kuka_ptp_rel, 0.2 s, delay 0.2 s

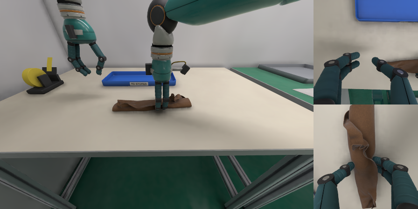R joints 93 30 -83 77 85 -76 -117, 510 -12 19, 1 1 -100, -100 -8 -1, 43, tips 0 -35 146, 12 24 147, -12 27 147. L joints 104 55 -96 74 -76 75 -54, 582 238 109, 0 1 -100, -2 -100 -1, 28, tips 0 23 145, 12 -22 146, -12 -22 147. Torso joints 459. Base. Head 0 34. Camera 195 0 223, 83 0 -56, 0 -100 0

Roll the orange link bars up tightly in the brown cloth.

R: PTP_REL {A1 0.00, A2 0.03, A3 0.03, A4 0.15, A5 -0.03, A6 -0.04, A7 0.12}
R: GRIP(25.7)
R: SET_thumb({thumb_x 0.0, thumb_y 27.1, thumb_z -8.9})
R: SET_index({index_x 0.0, index_y -17.4, index_z -6.8})
R: SET_middle({middle_x 0.0, middle_y -20.5, middle_z -5.9})
L: GRIP(27.9)
